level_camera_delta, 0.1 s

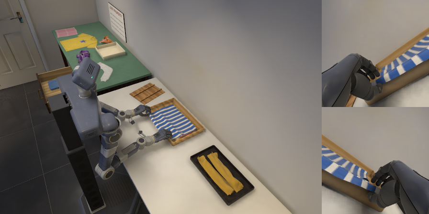R 54 1302 1149, 61 70 35, 61 -71 35, 23, tips 15 27 124, 21 65 125, 4 65 125, -13 65 122, -28 67 109. L -98 1303 1398, 61 70 36, -61 71 -35, 17, tips 15 -31 123, 21 -62 125, 4 -64 125, -13 -61 122, -28 -63 110. Base. Camera 2159, 0 66 75, 100 0 0

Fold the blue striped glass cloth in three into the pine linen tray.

R499499498500500499496t500502500i500499500m500500500r500500499l501500500 L497500501500500499495t500494499i500502500m500502500r500502500l500501500 B500500500
